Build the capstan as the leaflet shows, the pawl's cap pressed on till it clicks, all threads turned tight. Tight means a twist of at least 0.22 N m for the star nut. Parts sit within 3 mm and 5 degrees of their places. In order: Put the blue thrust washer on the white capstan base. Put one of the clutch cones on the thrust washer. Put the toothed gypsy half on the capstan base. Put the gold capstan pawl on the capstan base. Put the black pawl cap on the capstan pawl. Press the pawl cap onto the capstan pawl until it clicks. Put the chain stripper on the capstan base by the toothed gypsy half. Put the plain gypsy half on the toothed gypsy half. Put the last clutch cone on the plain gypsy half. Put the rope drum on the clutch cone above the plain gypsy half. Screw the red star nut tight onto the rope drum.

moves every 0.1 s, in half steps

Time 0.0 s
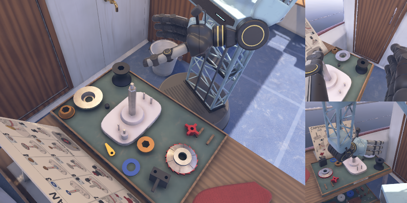C552 R506602392407531519520499598152t500408676i530590678m500590678r470590678e615482419

hold
Ri500503499r500503499
Ri500513494r500513494
Ri500520490r500520490
Ri500528483r500528483
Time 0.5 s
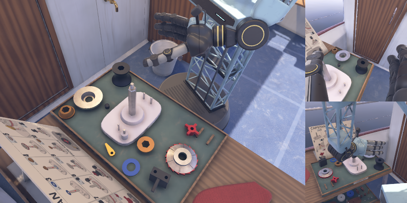C552 R506602392407531519520499598152t500408676i530606671m500590678r470606671e615482419

Ri500521485r500521485
Ri500511491r500511491
Ri500505496r500505496
hold
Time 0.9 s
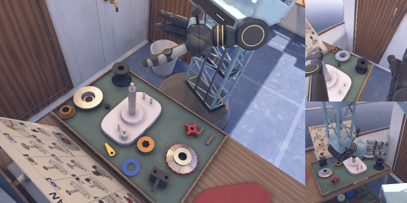C552 R506602392407531519520499598152t500407676i530619662m500590678r470619662e615482419

Ri500505496r500505496
Ri500505496r500505496e493496500
Re480492501
Re472490502
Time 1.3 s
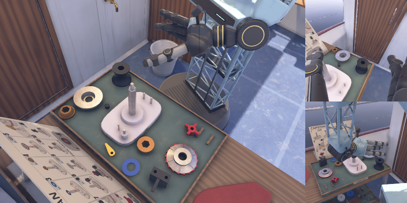C552 R506602392407531519520499598152t500407676i530623659m500590678r470623659e614481419

Ri500503497r500503497e471488504
Re471488504
R507484490499496497500t500503500i500502498m500497500r500502498
R516458470498490489500t500507500m500493500
